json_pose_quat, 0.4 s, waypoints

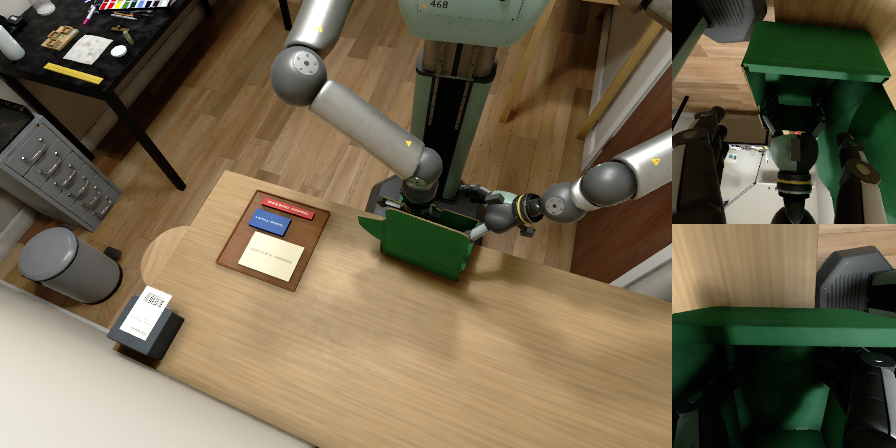R 437 -15 840, -1 0 -100, -100 6 1, 78, tips 0 -49 145, 23 46 146, 0 46 146, -23 46 146. L 429 91 953, -10 -68 -73, 99 -15 0, 126, tips 0 72 147, 23 -74 147, 0 -74 147, -23 -74 147. Base. Camera 915 12 1774, -43 -22 -88, -29 95 -9
{"right": {"position": [0.437, -0.015, 0.840], "rotation": [0.004, 0.686, -0.727, -0.003], "gripper": 0.078, "thumb": [0.000, -0.049, 0.145], "index": [0.023, 0.046, 0.146], "middle": [0.000, 0.046, 0.146], "ring": [-0.023, 0.046, 0.146]}, "left": {"position": [0.429, 0.091, 0.953], "rotation": [0.241, 0.706, 0.605, -0.281], "gripper": 0.126, "thumb": [0.000, 0.072, 0.147], "index": [0.023, -0.074, 0.147], "middle": [0.000, -0.074, 0.147], "ring": [-0.023, -0.074, 0.147]}, "base": [0.000, 0.000, 0.000]}

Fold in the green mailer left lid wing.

{"right": {"position": [0.435, -0.018, 0.831], "rotation": [0.005, 0.687, -0.727, 0.004], "gripper": 0.077, "index": [0.023, 0.047, 0.147], "middle": [0.000, 0.046, 0.147], "ring": [-0.023, 0.046, 0.147]}, "left": {"position": [0.416, 0.121, 0.953], "rotation": [0.241, 0.707, 0.603, -0.280], "thumb": [0.000, 0.075, 0.145], "index": [0.023, -0.075, 0.147]}}
